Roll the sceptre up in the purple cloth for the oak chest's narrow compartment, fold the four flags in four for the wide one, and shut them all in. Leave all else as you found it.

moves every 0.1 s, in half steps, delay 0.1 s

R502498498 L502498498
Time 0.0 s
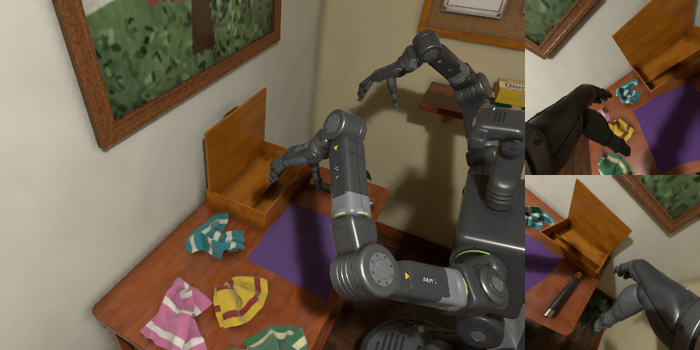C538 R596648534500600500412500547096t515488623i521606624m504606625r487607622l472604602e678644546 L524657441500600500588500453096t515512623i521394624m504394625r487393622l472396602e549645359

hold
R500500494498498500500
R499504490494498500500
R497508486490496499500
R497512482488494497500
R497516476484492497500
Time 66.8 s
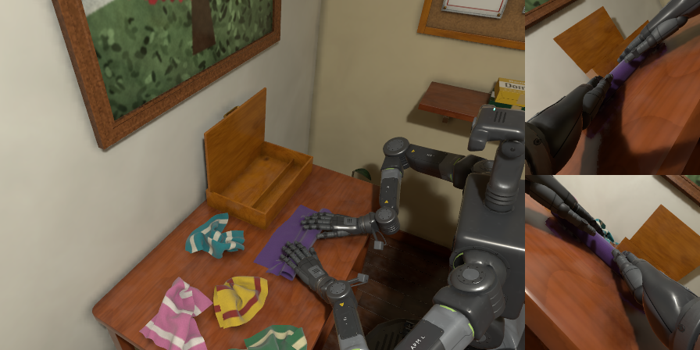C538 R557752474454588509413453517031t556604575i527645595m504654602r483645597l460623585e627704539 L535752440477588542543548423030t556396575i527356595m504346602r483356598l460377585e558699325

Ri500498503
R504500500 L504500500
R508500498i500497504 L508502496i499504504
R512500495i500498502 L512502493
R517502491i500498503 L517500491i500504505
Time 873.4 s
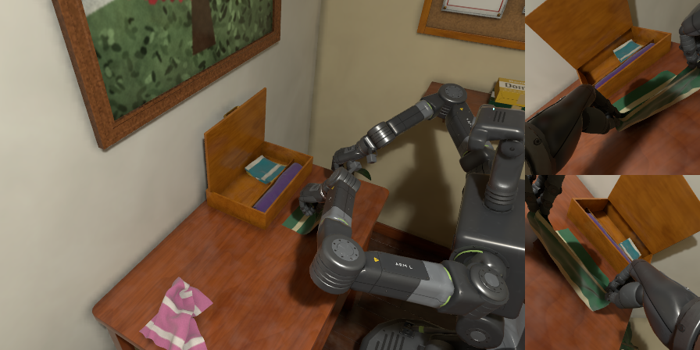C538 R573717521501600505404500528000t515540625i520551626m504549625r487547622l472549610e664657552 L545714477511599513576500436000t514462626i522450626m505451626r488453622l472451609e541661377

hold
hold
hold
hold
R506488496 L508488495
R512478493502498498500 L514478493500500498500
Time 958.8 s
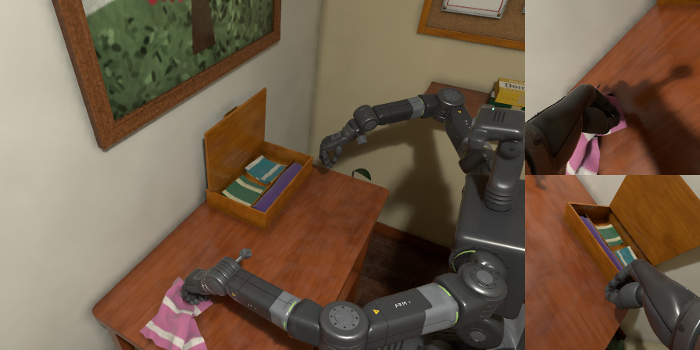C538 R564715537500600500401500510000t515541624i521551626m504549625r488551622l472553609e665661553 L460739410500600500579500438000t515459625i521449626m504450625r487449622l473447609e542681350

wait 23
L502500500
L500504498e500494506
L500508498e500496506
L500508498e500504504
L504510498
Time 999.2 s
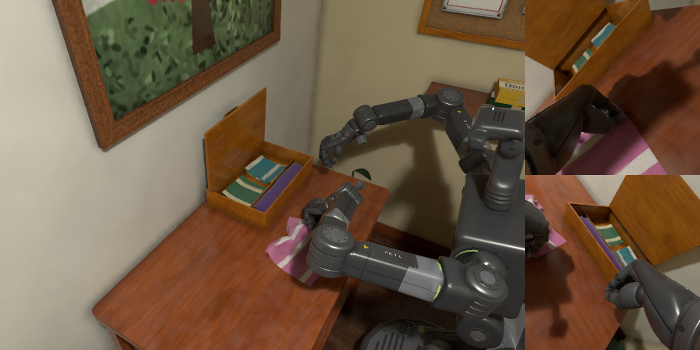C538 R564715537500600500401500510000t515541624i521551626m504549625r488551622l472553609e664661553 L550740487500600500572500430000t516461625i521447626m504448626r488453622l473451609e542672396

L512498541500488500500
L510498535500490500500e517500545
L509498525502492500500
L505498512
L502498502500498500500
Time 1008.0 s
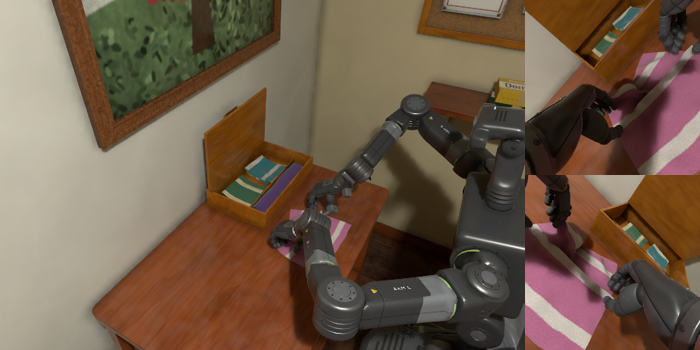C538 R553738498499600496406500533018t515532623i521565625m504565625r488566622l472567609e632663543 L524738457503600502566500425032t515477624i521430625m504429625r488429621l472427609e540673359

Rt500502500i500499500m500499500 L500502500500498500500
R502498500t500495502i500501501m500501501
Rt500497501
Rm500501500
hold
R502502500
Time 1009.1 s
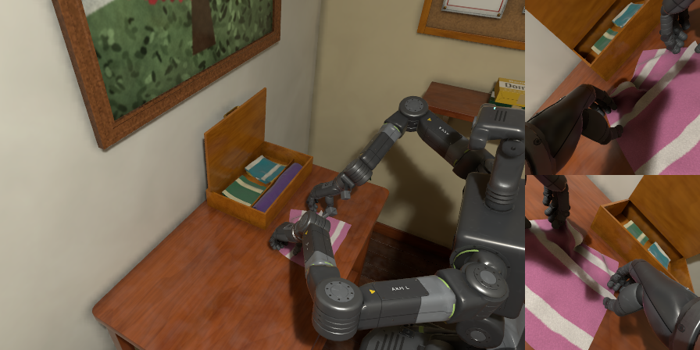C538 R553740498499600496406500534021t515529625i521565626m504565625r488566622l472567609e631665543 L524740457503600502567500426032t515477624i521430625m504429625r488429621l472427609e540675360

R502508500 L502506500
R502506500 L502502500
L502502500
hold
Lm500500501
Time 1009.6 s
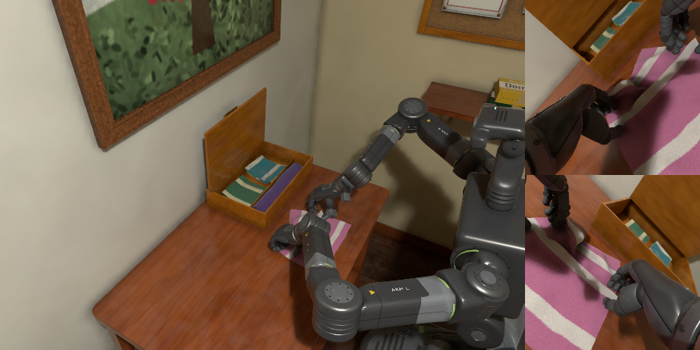C538 R553742498499600496406500534021t515529625i521565626m504565625r488566622l472567609e631666543 L524742457503600503567500426032t515477624i521430625m504430625r488429621l472427609e540676360

hold
Rt500504500i500496500m500498500r500496500l500497500 Lt500498500i500503500m500502501r500503500l500503500
Rt500506500i500494500m500495500r500494500l500495500 Lt500496500i500505500m500504500r500505500l500506500
Rl500495500 Li500505500m500504500
Rt500506499i500493499m500495500r500494500l500495500 Lt500496500i500505500m500504500r500505500l500505500
Rt500506500i500494500m500495500r500494500l500495500 Lt500496500i500505500m500504500r500505500l500505500
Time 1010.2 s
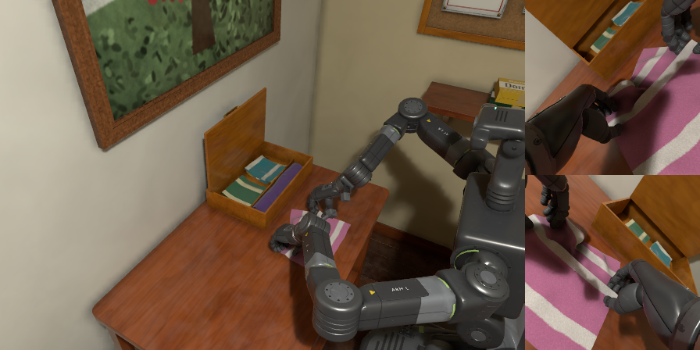C538 R553742498499600496406500534012t515533625i521559626m504560625r488560622l472563609e631666543 L524742457503600503567500426025t515474624i521435625m504434625r488434621l472432609e540676360

Ri500494500m500495500r500494500l500495500 Li500505500m500504500r500505500
Rt500505500i500495500m500495500r500494500l500494500 Lt500496501i500506500m500504501r500505500l500504500
Rt500507499i500493499m500495500r500494500l501494500 Li500506500m500504501r500505500l500504500
Rt500507499i500494499m500495500r500494499l501494500 Lt500495500i500506500m500504500r500505500l500504500
Rt500505500i500494499m500495500r500495499l501494500 Lt500493500i500506500m500505500r500505500l500504500
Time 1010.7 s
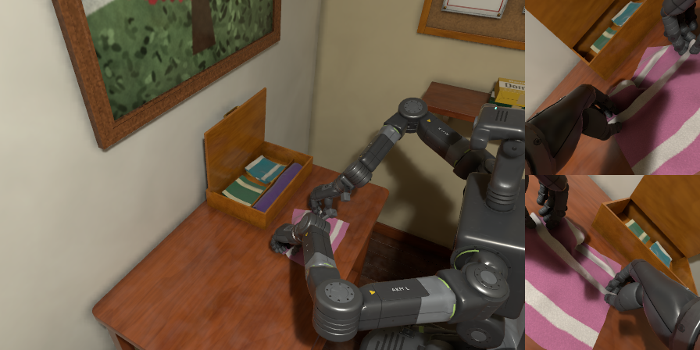C538 R553742498499600496406500534000t515537625i521552626m504554625r487551622l472554609e631666543 L524742457503600503567500426014t515470625i521443626m504440625r488442622l472438609e540676360

Rt500502499m500494499 Lt500493499i500506500m500505500r500505500l500504500
Rt500505498i500497499m500498499 Lt500493499i500506499m500505500r500505500l500504500
Rt501513496i499493498m500497498 Lt500493499i500507498m500505500r500505500l501504500
Rt502521493i499490496m501496497 Lm500504501r500505500l501504500
Rt502526490i499487495m501494497 Lt500499500m500505500r500505500l500504500
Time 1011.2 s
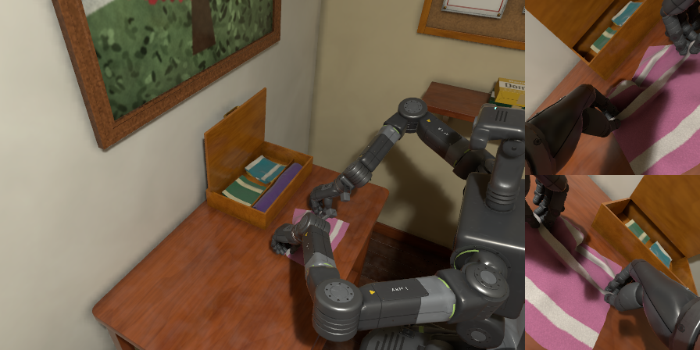C538 R552742498499600496406500534000t515537625i521550626m504551625r487547621l473549609e631666543 L524742457503600503567500426001t515463625i521449626m504447625r488449622l472445609e540676360

Lm500505500l500504500
Rt502526490i498488495 Lt500490497m500502499l500505500
Lt501481494i499509497m500503498
Lt502475491i498512495m501504497
hold
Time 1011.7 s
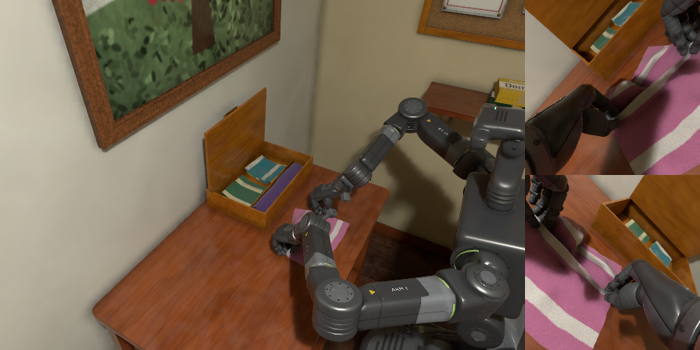C538 R553742498499600496406500534000t515538625i521550626m504552626r487547621l473549609e631666543 L524742457503600503567500426000t515464625i522449626m504449625r488453622l472451609e540676360

Li498513495
hold
hold
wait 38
R502498500 L502494498
R502488500 L502486498500498500500
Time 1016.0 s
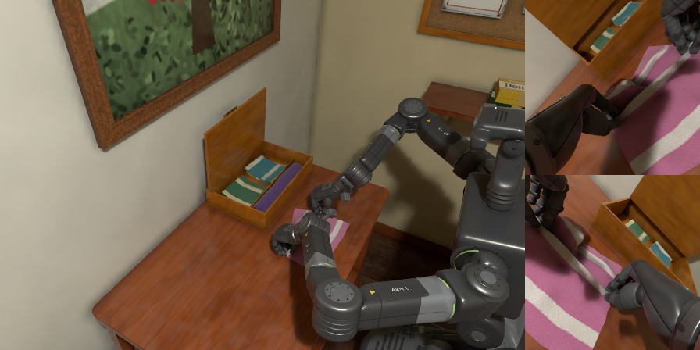C538 R552742498499600496406500534000t515538625i521550626m504552626r487547621l473549609e631666543 L524742457503600503567500426000t515463625i521450626m505448625r488453622l472451609e540676360

R500476502500498500500 L502472498502498500500
R500464502 L502462496502496498500
R500460502 L502460496
R500462500500498500500 L502462496502496500500
R498462502e506476496 L502462498502496500500e502480496
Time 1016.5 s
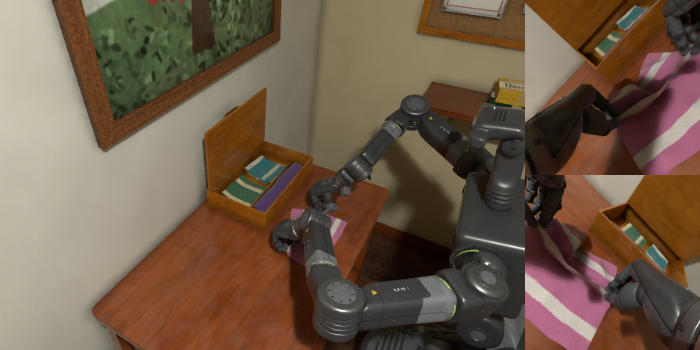C538 R552735498499600496406500533000t515538625i521550626m504552626r487547621l473549609e633663543 L524735456504600503569500427000t515463625i521450625m505448625r488453622l472451609e541673358

R498462502502498502500 L502462498502496498500e502480498
R498462502 L502460498502496498500e504478496
R500460502 L502460498502496500500e504482496
R500460502500498502500 L504460498502496500500
R500464502 L504464498502496498500
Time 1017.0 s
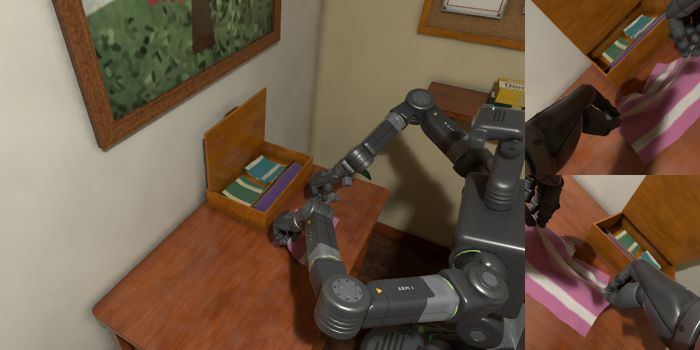C538 R551725499498600497405499532000t515538625i521550626m504552626r487547621l473549609e635657542 L524725456504600506571501430000t515463625i521450625m505448626r488453622l472451609e542668357

R498460502 L500460498502496500500
R498462502500498502500 L500462498502494500500
R498462502 L502462496502494500500
R500462502 L504462498504496500500
R500462502502498502500 L504460498504496500500
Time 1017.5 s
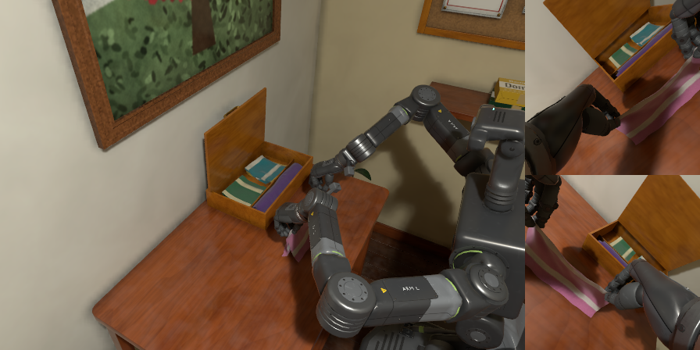C538 R550716500497600497405498530000t515538625i521550626m504552626r487547621l473549609e637654542 L524716456504600508574502433000t515463625i521450625m505448626r488453622l472451609e543664356

R500462502 L502464498
R500470500e504482494 L502470498502498500500
R500478500 L502476500
R500486500 L502486498500498500500
hold
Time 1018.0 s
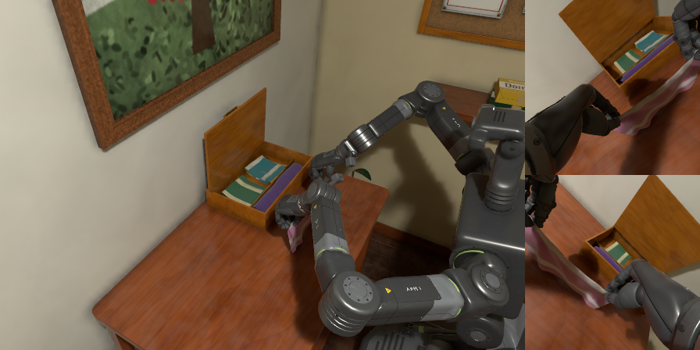C538 R550708500496600498404497529000t515538625i521550626m504552626r487547621l473549609e639650541 L524707455504599510576504435000t515463625i521450625m505448626r488453622l472451609e544662355

hold
hold
hold
hold
hold
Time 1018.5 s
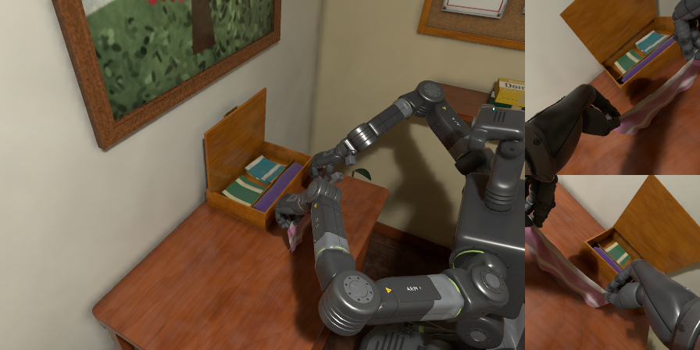C538 R550707500496600498405497529000t515538625i521550626m504552626r487547621l473549609e639650541 L524707455504599510577504436000t515463625i521450625m505448626r488453622l472451609e544662355

hold
hold
hold
L502498500
hold
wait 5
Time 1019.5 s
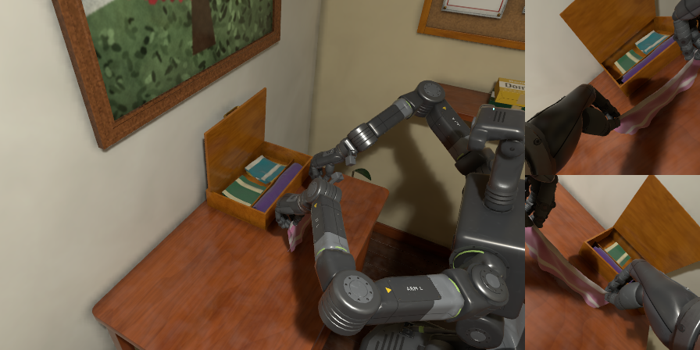C538 R550707500496600498405497529000t515538625i521550626m504552626r487547621l473549609e639650541 L524707455504599510576504436000t515463625i521450625m505448626r488453622l472451609e544662355

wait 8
R504498506 L504498508
R505500516 L505500516
R506502528500500502500 L506500526502498500500e496490526
R508502537 L508500535
R512500541500502502500 L510500539
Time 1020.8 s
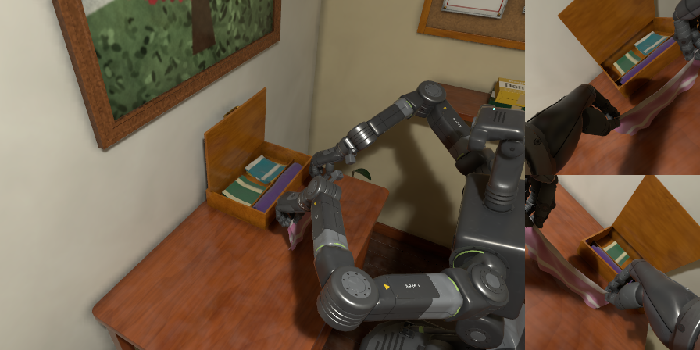C538 R550708503495600498405496529000t515538625i521550626m504552626r487547621l473549609e641651543 L525707459504599511577504436000t515463625i521450625m505448626r488453622l472451609e543661358

R510500541 L510500539502498502500
R510500539 L510500539
R510500539502502502500 L508502537
R510500539 L508502537502498500500
R510500539 L510500537
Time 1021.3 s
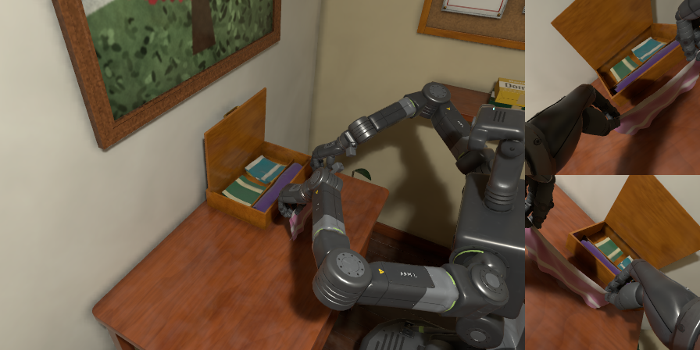C538 R552708514494600498405495531000t515538625i521550626m504552626r487547621l473549609e648654547 L527708469503599512578505437000t514463625i521450625m505448626r488453622l472451609e542660368

R508500539e520504507 L510500537
R508500539500502502500 L508500537502500502500
R508498539 L508502537504498502500e502496538
R510500539502502502500 L508500537
R508500531 L506500528
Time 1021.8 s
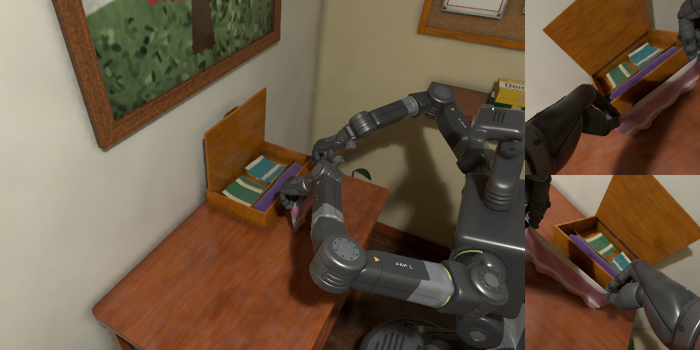C538 R554709525493600498405494532000t515538625i521550626m504552626r487547621l473549609e654656549 L528709479502599513578506438000t514463625i521450625m505448626r488453622l472451609e541660378

R505500520 L505500518
L504500508
R502498500
hold
hold
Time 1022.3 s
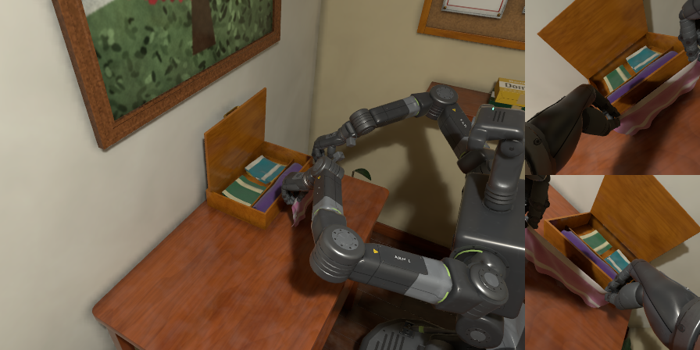C538 R555710530492600499406493532000t515538625i521550626m504552626r487547621l473549609e656658551 L529710485502599514579507439000t514463625i521450625m505448626r488453622l472451609e542660383

hold
hold
R500496496 L500496496
hold
L500496496
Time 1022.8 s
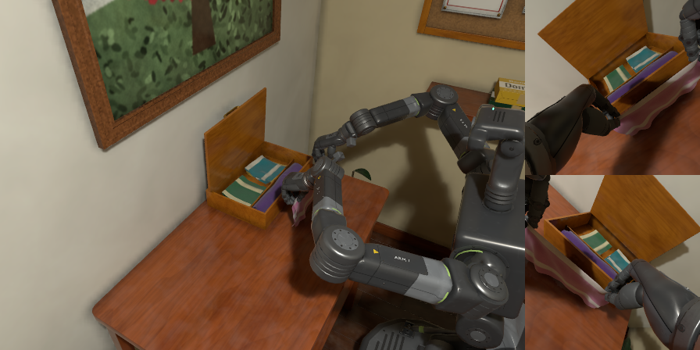C538 R555710530492600499406493532000t515538625i521550626m504552626r487547621l473549609e656658550 L529709484502599514579507439000t514463625i521450625m505448626r488453622l472451609e542660383

hold
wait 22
R500504498 L500504498
R500510498500500502500 L500512498502500502500
R500520498 L500522498
R502526496502500504500 L502526496502500502500
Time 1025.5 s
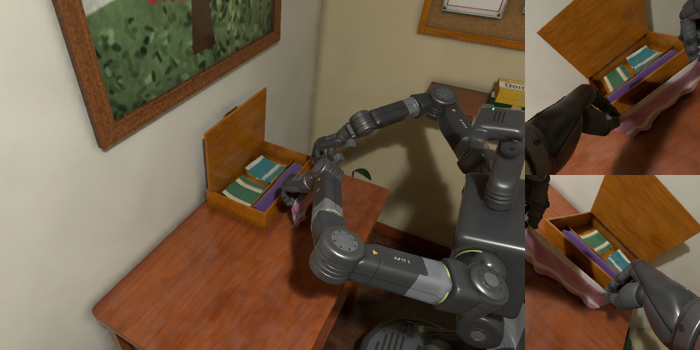C538 R555711530492600499406492532000t515539625i521550626m504552626r487547621l473549609e656658551 L529711484501599514579508439000t514463625i521450625m505448626r488453622l472451609e541660382

R508526493502500506500 L508526493504500504500
R517522489504500506500 L517522489506500506500
R523518487504500506500 L523518485506500506500
R525516486504500508500 L525516484506500506500
R525516486504500508500e522510505 L525516486506500506500e498506492
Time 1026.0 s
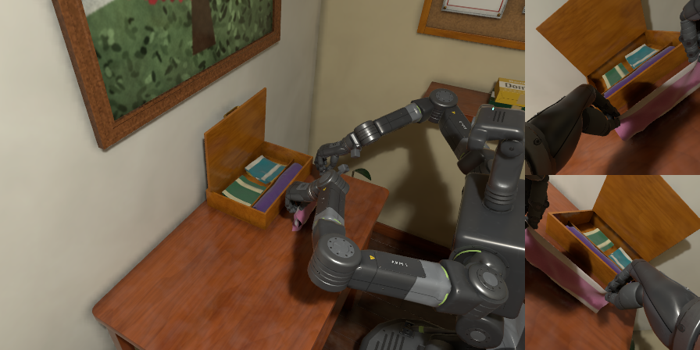C538 R558718528486599501406487532000t515539625i521550626m504552626r487547621l473549609e659662552 L532718482497598518578514439000t514463625i521450625m505448626r488453622l472451609e540664380

R525516486504500508500e522510505 L525516486506500506500e498506492
R525516486501500510500e522516505 L523516485505500508500e498508494
R525516486501500510500 L523518483505500508500
R525518486504500508500 L525518486506500506500
R525518486504500508500 L525518486506500506500
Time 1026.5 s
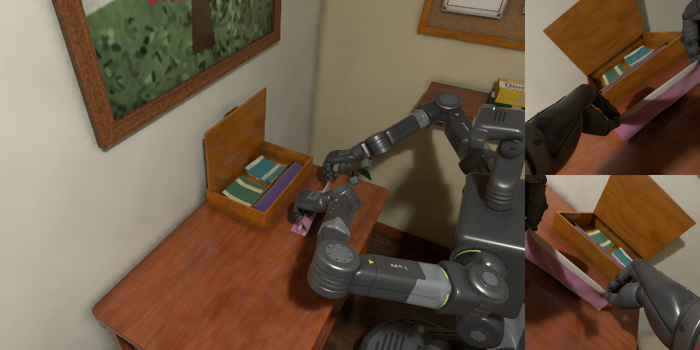C538 R564723525478597503408478532000t514539625i521550626m504552626r487547621l473549609e665666554 L538722479490597523577522440000t514463625i521450625m505448626r488453622l472451609e540666378

R523518485504500508500 L523520485505500508500
R523518485503500510500 L523518485505500508500
R523520487503500510500 L523520485505500508500
R523520487504500508500 L523520485507500508500
R523518487504500508500 L523520485508500506500
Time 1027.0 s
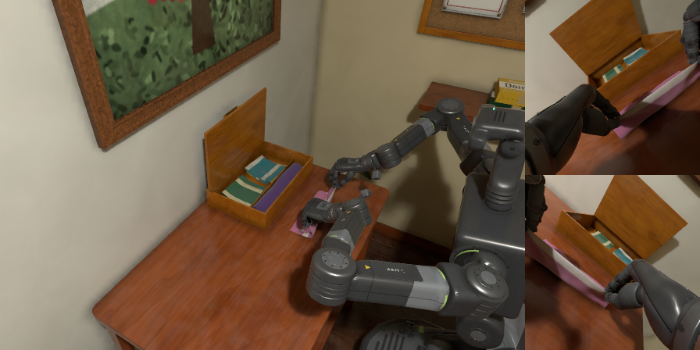C538 R570728522470595507410469531000t514539625i521550626m504552626r487547621l473549609e670672555 L544728476483595528575531441000t514463625i521450625m505448626r488453622l472451609e539672377

R523518485504500508500 L521518485506500506500
R519516489504500508500 L517516489504500506500e500514506
R513510491 L512510493504500504500e500508504
R506504494 L506504494
R504500496500500502500
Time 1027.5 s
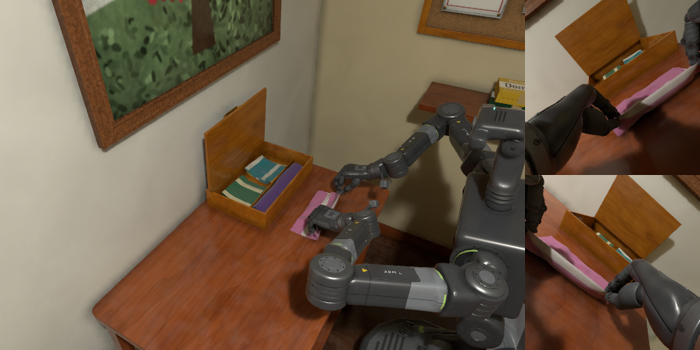C538 R574732520464593509412463531000t514539625i521550626m504552626r487547621l473549609e673677556 L548732474479592532573537443000t514463625i521450625m505448626r488453622l472451609e539677377

hold
L502498498
hold
hold
hold
R500498498
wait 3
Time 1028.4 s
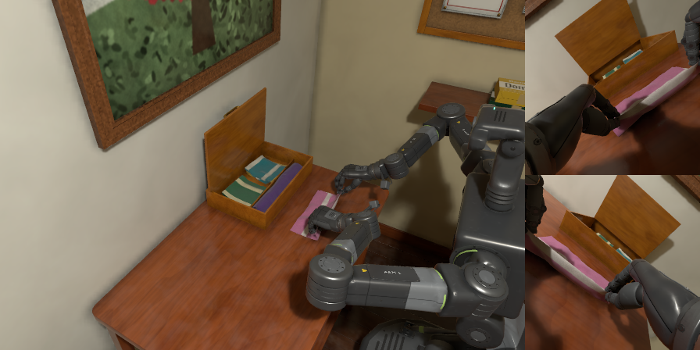C538 R574732520463593509413463531000t514539625i521550626m504552626r487547621l473549609e674678556 L548732474479592532573537443000t514463625i521450625m505448626r488453622l472451609e539677377

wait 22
R504502496502500502500 L504502494502500502500
R510506495 L508508493504500504500
R517512491502500504500 L515514489504500506500
R519516489504500506500 L519516487504500506500
R521520487504500508500 L521520487506500506500
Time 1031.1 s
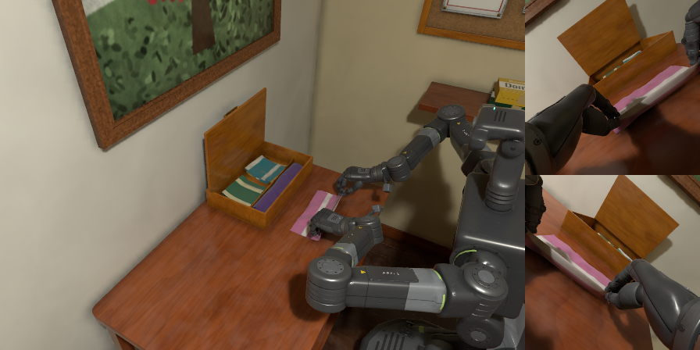C538 R576735519461592510413460530000t514539625i521550626m504552626r487547621l473549609e675679556 L550735473476591534572540444000t514463625i521450625m505448626r488453622l472451609e538679378

R521520487504500508500 L521520487506500506500
R519516489502500506500 L517516489504500504500e500516506
R512508493502500504500 L513508491502500502500e500506506
R506504494e500498502 L506504494502500502500
R502500496
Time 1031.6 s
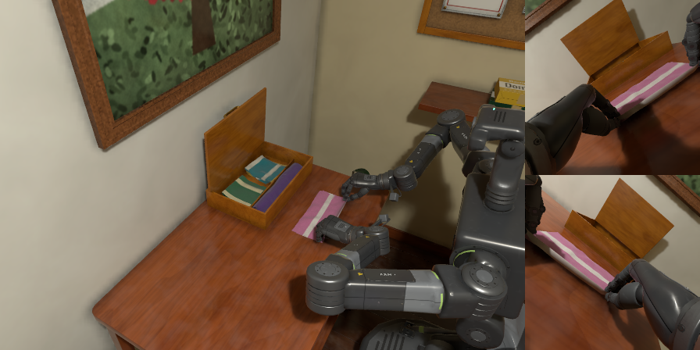C538 R580739517456589512416455529000t514539625i521550626m504552626r487547621l473549609e677684556 L555739471472589537570545445000t514463625i521450625m505448626r488453622l472451609e538684379

hold
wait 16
Rt503519492i499491496m500496497r500503501l499502500 L502496498t502481493i499508497m500504498r500497500l499497501
R502496498t502505497i500502499m500504499r500509501l498510501 L504496496t501494497i500495501m499496499r499489501l499490501
R504496496498500498500t501492499i499507499m500512500r500513500l500513500 L504496496498500498500t501506499i500488500m499489499r500484501l499483501
R504496496t501488500i499516501m500513500r500515500l500517500 Lt501509500i500484500m500487500r500482501l500486500
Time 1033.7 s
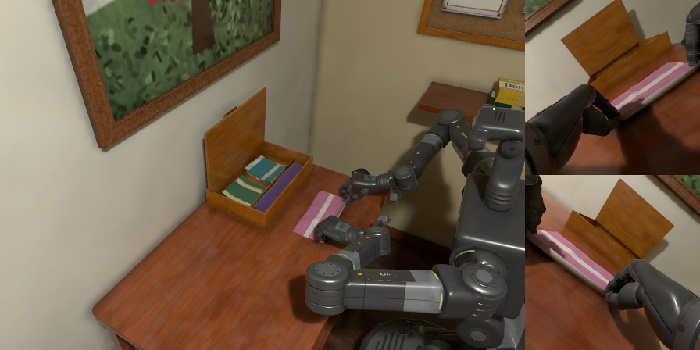C538 R580739516456589512416455529000t514540624i522551626m504553625r487550622l472552610e677683556 L555739471472588537570545445000t514463625i521450626m504447626r487450622l472448610e538685379

R502494496t501485501i499516500m500512501l501511499 L502496496t501512500i499489498m500489500r501490499l501493499
R502496496t500492501i500510500m500505500r500507500 Lt500507500i500492499m500495500r500495499l501495499
R502496496t500498500i500502499m500501500 L502496496t500502500i500497500m500499500
Rl500501500
L502498498
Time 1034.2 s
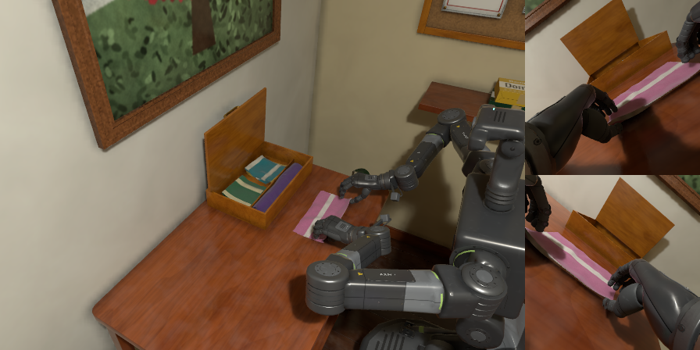C538 R581739516457590511415456530025t515527625i521567625m504567625r487565622l472568609e678683556 L555738470473589537571544445023t515473624i521435625m504433625r487434622l472433609e538684379

hold
hold
R502496496498500494500 L504496496496500496500
R506496494497500490500 L506496496495500492500
R508494493495498486500 L508494495491500487500
R508492493495498482500 L508492493487500485500
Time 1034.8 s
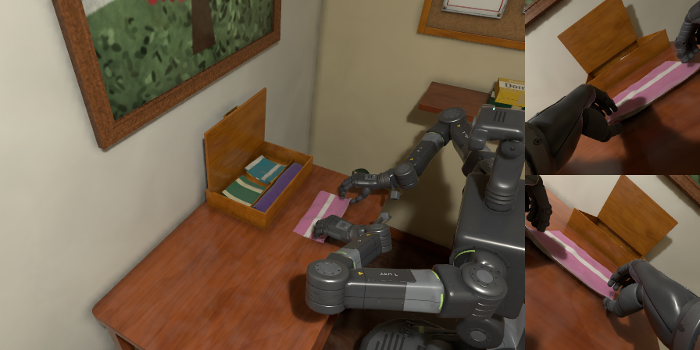C538 R582739515462592509413461530024t515528624i521566625m504566625r487566622l472568609e677682556 L556738470477591534573540444023t515472624i521434625m504434625r487433622l472432609e538683379

R508486493495498480500 L509484491487500485500e500466496
R508480493493496480500 L507478488487500485500
R505472490493492480500 L503472484485502489500
R500470492495490484500 L497468480487500491500
R496472492499488488500 L486466475490496495500
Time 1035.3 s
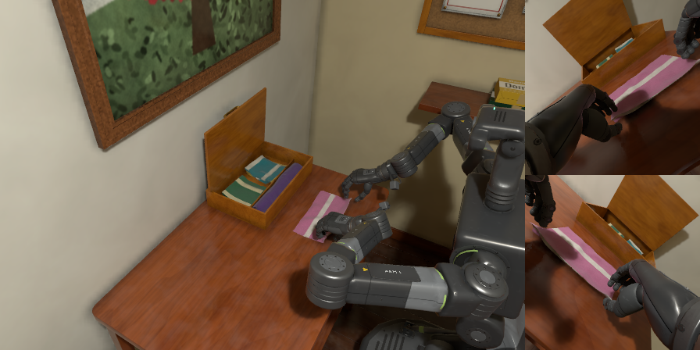C538 R584734514478598503406479528024t515528624i521566625m504566625r487566622l472568609e677676556 L558734467488597522576523439023t515472624i521434625m504434625r487433622l472432609e539676378

R494478494500488492500 L478468471492494498500
R492482494500488494500 L474470470494492498500
R490482493500488496500 L472472470494492498500e506476468
R490482495502488496500 L470470470496492500500e506476464
R490482495502488494500 L472470470496492500500e508478468
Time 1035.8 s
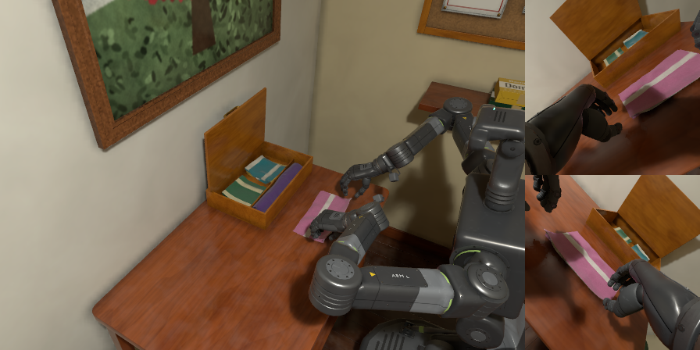C538 R582729512485599500403485517024t515528624i521566625m504566625r487566622l472568609e676672555 L552726459490598515580517443023t515472624i521434625m504434625r487433622l472432609e540669370

R490482495500488494500 L472470470494492498500e508480468
R488482493500486496500e490478497 L470470470494492498500e508482466
R488482493500486496500 L472472470494492498500e508486468
R490480495502488496500 L472472470494490500500e508484472
R492482496500488494500 L472470470494490500500
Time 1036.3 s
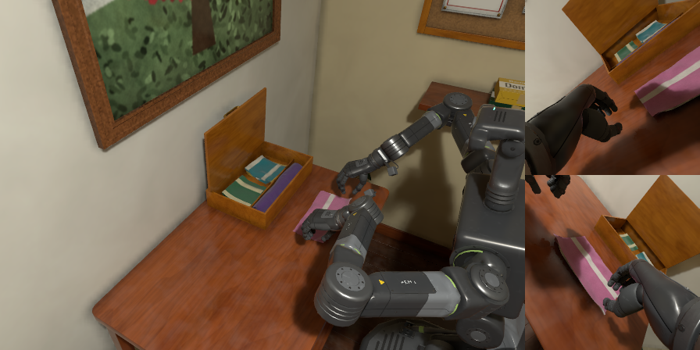C538 R580725511489599500401489505024t515528624i521566625m504566625r487566622l472568609e674667554 L544719452491599509585513448023t515472624i521434625m504434625r487433622l472432609e542664361

R490482495500488494500 L474470470496492500500
R492486496500490496500 L478476475496494500500
R494488496500494498500 L483482483496496500500
L493490492
R500496498500498500500 L500496496500498500500
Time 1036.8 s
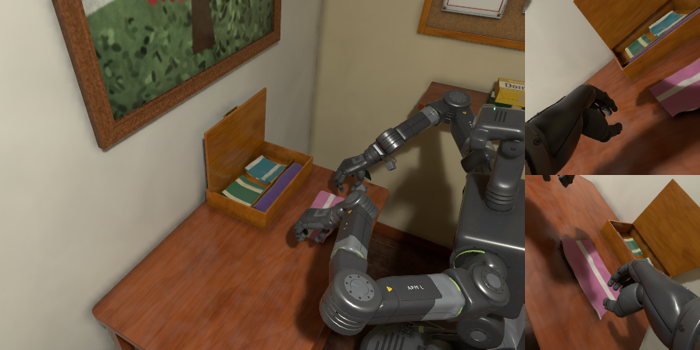C538 R577722511493600499400493497024t515528624i521566625m504566625r487566622l472568609e671664554 L538713446491599505588511453023t515472624i521434625m504434625r487433622l472432609e544661355

hold
hold
R496500498502494500500t500497500i500503500m500503500r500504500l500503500 L496498492
R490502495502486500500t500491500i500508500m500509500r500509500l500509500 L491496485500498500500
R485504491500478498500t500490500i500509500m500510500r500510500l500510500 L487494477
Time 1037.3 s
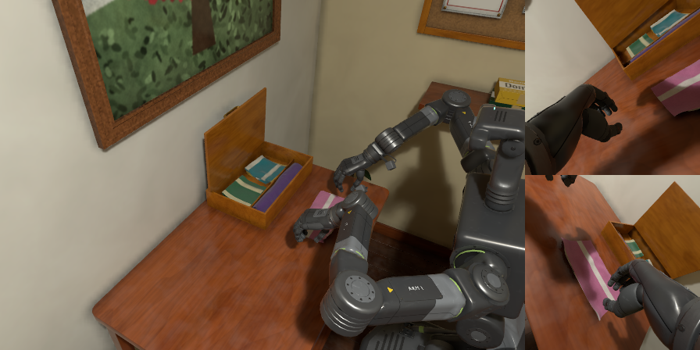C538 R577722510493600500400493493026t515526624i521568625m504567625r487568622l472570609e671663554 L537713445491599505588511454023t515472624i521434625m504434625r487433622l472432609e544661354

R481504489500472498500 L484492471500496500500
R479504487502470498500 L482490467500496500500
R477506487502470498500 L482490467500496500500
R477506489500470498500 L482492467500496500500e514500467
R479506489500468498500 L482492469500496500500
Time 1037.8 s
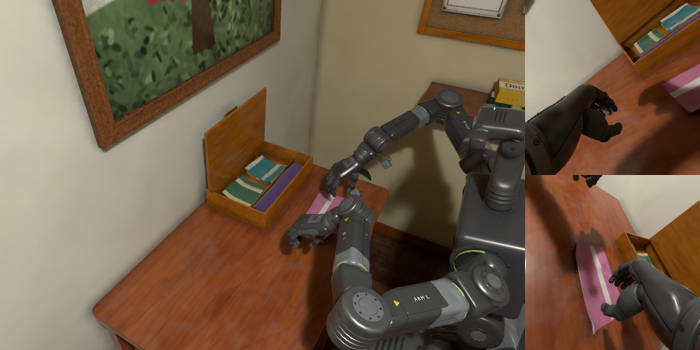C538 R571724508496600499405496468043t515518624i521576625m504576625r487577622l472579609e664663553 L533711437491599505590510457023t515472624i521434625m504434625r487433622l472432609e546663346

R479506489502468498500 L482492469500496500500
R479506489502468498500 L482490467500496500500
R479506489500470496500 L482490467500496500500
R479508489500470498500e462510494 L482490469500494500500
R479510489502468498500 L482492469
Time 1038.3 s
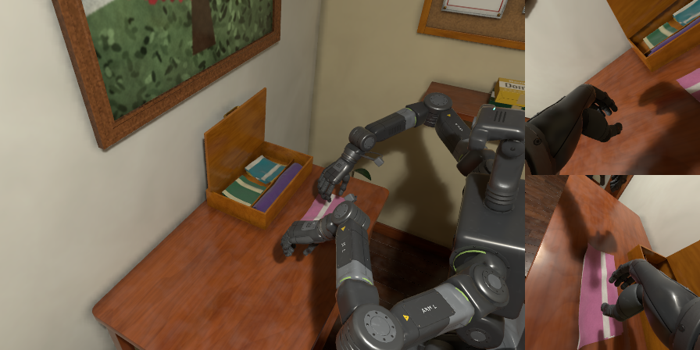C538 R565726505499600499418499442044t515517624i521576625m504576625r487577622l472579609e655666552 L527710429491599504591510460023t515472624i521434625m504434625r487433622l472432609e550664338

R481514489502468498500 L482492469500496500500
R481520487500468498500 L482492467500496500500
R481528485500470500500 L482492467500496500500
R481532485500470502500 L482492469500496502500
R483532487500470502500 L484490471500496502500
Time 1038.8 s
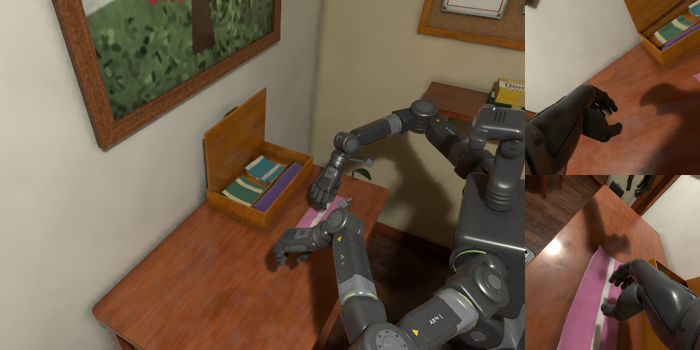C538 R559732501500600500438500421044t515517624i521576625m504576625r487577622l472579609e644671550 L522708420491599504593510464023t515472624i521434625m504434625r487433622l472432609e554666330

R489528489500474500500 L487492475500496500500
R493520492500482500500 L491494481
R496510496
R500502500500498500500
hold
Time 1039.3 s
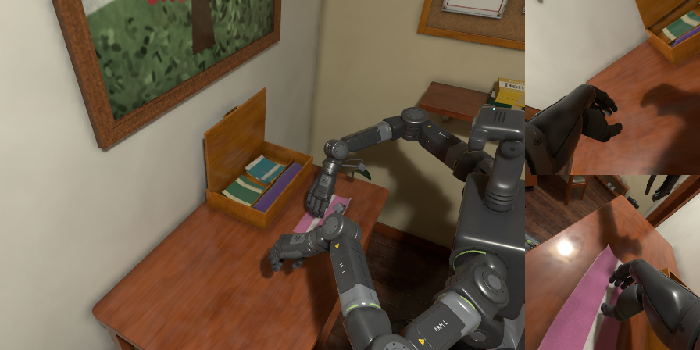C538 R556738499500600500452500412044t515517624i521576625m504576625r487577622l472579609e637678548 L519707415490599504593510466023t515472624i521434625m504434625r487433622l472432609e556668326

hold
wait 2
R502498502
Re500492500 L504496502
Le500494502
R502496500
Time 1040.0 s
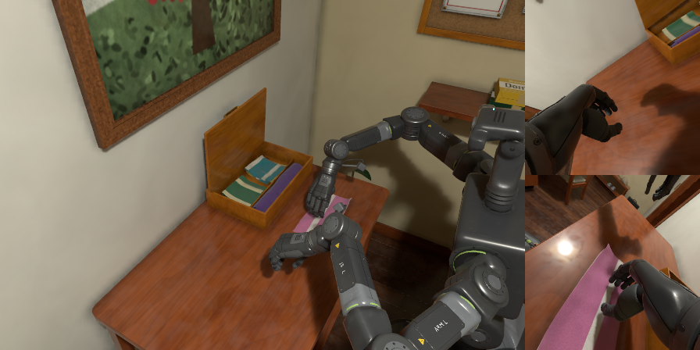C538 R556738500500600500452500412044t515517624i521576625m504576625r487577622l472579609e637677548 L519707416490599504593510466023t515472624i521434625m504434625r487433622l472432609e556668326

L502498500
hold
R502500500
R502504500
R504508500
